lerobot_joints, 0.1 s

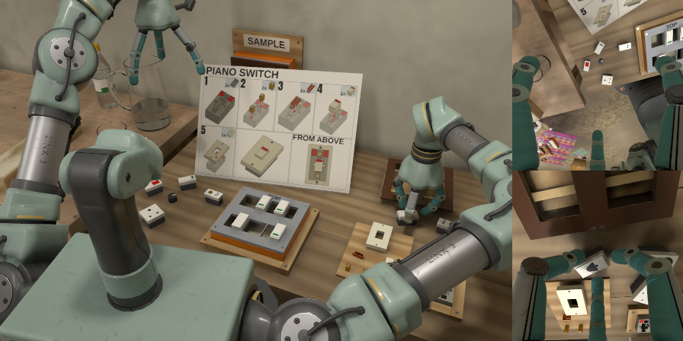R joints 116 56 -115 86 -109 106 -50, 516 -402 40, 0 0 -100, -73 -69 0, 39, tips 0 -27 147, 24 14 147, -24 14 147. L joints 137 6 -132 31 -100 151 -134, 549 168 341, 0 0 -100, 0 -100 0, 142, tips 0 82 147, 71 -41 147, -71 -41 147. Torso joints 188. Base. Camera -273 -247 707, 78 21 -59, 23 -97 -4
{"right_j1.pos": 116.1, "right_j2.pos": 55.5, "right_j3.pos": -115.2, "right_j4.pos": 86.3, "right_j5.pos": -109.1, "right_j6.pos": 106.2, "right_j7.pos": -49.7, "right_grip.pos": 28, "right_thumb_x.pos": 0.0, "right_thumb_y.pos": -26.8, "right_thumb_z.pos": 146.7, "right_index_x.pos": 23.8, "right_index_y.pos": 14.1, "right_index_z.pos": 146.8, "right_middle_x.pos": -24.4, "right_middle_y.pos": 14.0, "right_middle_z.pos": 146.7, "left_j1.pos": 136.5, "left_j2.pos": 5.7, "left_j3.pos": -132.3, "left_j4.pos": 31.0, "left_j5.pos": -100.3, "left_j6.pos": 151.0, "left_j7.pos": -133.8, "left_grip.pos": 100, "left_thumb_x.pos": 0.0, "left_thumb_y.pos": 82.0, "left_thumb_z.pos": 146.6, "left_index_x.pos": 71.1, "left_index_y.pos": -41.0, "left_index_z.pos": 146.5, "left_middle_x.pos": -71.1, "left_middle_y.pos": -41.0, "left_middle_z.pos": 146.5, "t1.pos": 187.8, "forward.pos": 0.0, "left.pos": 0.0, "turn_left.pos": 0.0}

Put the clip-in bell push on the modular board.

{"right_j1.pos": 115.1, "right_j2.pos": 55.8, "right_j3.pos": -115.0, "right_j4.pos": 86.7, "right_j5.pos": -109.2, "right_j6.pos": 105.2, "right_j7.pos": -49.1, "right_grip.pos": 21, "right_thumb_x.pos": 0.0, "right_thumb_y.pos": -24.8, "right_thumb_z.pos": 145.7, "right_index_x.pos": 21.8, "right_index_y.pos": 12.1, "right_index_z.pos": 145.8, "right_middle_x.pos": -22.5, "right_middle_y.pos": 13.0, "right_middle_z.pos": 145.7, "left_j1.pos": 136.6, "left_j2.pos": 5.7, "left_j3.pos": -132.2, "left_j4.pos": 31.1, "left_j5.pos": -100.3, "left_j6.pos": 150.9, "left_j7.pos": -133.8, "left_grip.pos": 100, "left_thumb_x.pos": 0.0, "left_thumb_y.pos": 82.0, "left_thumb_z.pos": 146.6, "left_index_x.pos": 71.1, "left_index_y.pos": -41.0, "left_index_z.pos": 146.5, "left_middle_x.pos": -71.1, "left_middle_y.pos": -41.0, "left_middle_z.pos": 146.5, "t1.pos": 187.8, "forward.pos": 0.1, "left.pos": 0.0, "turn_left.pos": 0.0}
